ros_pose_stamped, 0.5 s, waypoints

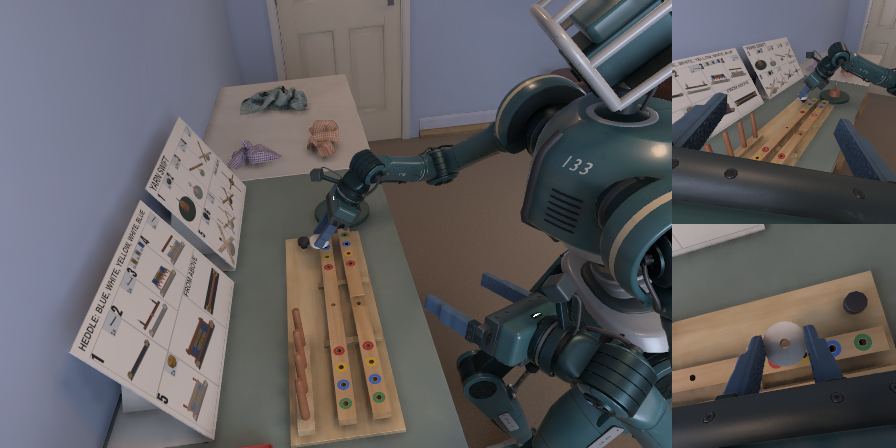R 531 -240 110, 58 -1 -81, -1 -100 0, 40. L 338 208 309, 54 -84 -7, -82 -51 -25, 110. Base. Camera 519 696 786, -3 -82 -57, -99 9 -8
right_pose: {position: {x: 0.5315, y: -0.2395, z: 0.1097}, orientation: {x: 0.952, y: -0.007, z: 0.305, w: 0.001}}
right_gripper: {position: 0.0397}
left_pose: {position: {x: 0.3375, y: 0.2077, z: 0.3085}, orientation: {x: 0.593, y: -0.427, z: 0.635, w: 0.250}}
left_gripper: {position: 0.1100}
base: {forward: 0.0000, left: 0.0000, turn_left: 0.000}

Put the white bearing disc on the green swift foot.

right_pose: {position: {x: 0.4481, y: -0.4155, z: 0.1316}, orientation: {x: 0.941, y: -0.147, z: 0.301, w: 0.044}}
right_gripper: {position: 0.0298}
left_pose: {position: {x: 0.3375, y: 0.2076, z: 0.3086}, orientation: {x: 0.594, y: -0.427, z: 0.635, w: 0.249}}
base: {forward: 0.0000, left: -0.0001, turn_left: 0.000}
